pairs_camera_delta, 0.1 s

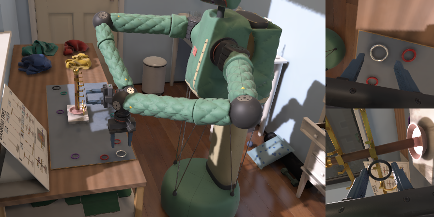R -369 -56 1788, -96 6 -27, -8 87 49, 47. L -180 154 1564, -8 87 49, -95 8 -30, 62. Base. Camera 973, 8 -87 -49

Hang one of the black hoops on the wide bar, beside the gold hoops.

R: position x=-15 y=+1 z=-3 grip=-10 | L: position x=-1 y=+11 z=+6 | base forward=+0 left=+0 turn_left=+0.0
